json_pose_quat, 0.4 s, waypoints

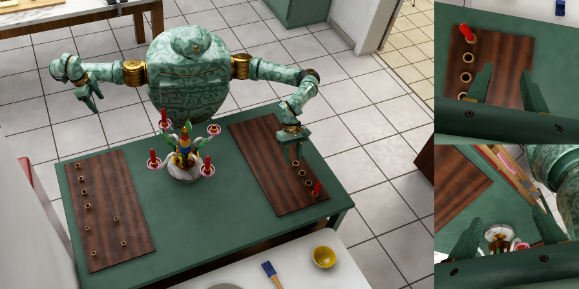R 299 -391 241, 8 33 -94, -97 25 0, 70. L 631 356 194, 48 8 -87, 17 -99 1, 40. Base. Camera 1566 -136 1509, -61 12 -78, 14 99 4
{"right": {"position": [0.299, -0.391, 0.241], "rotation": [0.135, -0.604, 0.778, 0.108], "gripper": 0.070}, "left": {"position": [0.631, 0.356, 0.194], "rotation": [0.018, -0.964, -0.084, -0.252], "gripper": 0.040}, "base": [0.000, 0.000, 0.000]}

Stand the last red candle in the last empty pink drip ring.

{"right": {"position": [0.299, -0.392, 0.241]}, "left": {"position": [0.681, 0.441, 0.170], "rotation": [0.051, -0.946, -0.195, -0.253]}}
